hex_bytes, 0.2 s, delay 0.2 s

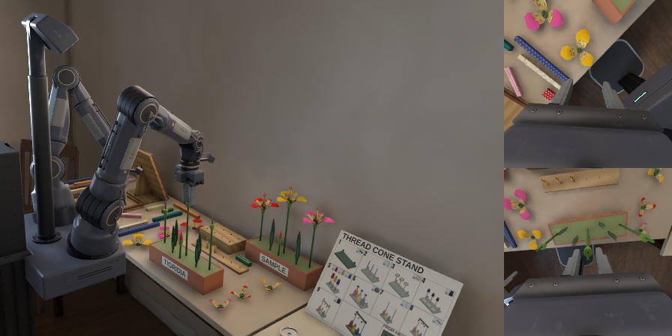R -177 633 1557, 0 100 0, 69 0 -72, 29. L -462 743 1719, 10 99 -1, -13 0 -99, 56. Base. Camera 925, 2 30 95, 100 -8 0

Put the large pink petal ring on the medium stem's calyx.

87C73C7018028008577D78008057FE8008008007CF800800800
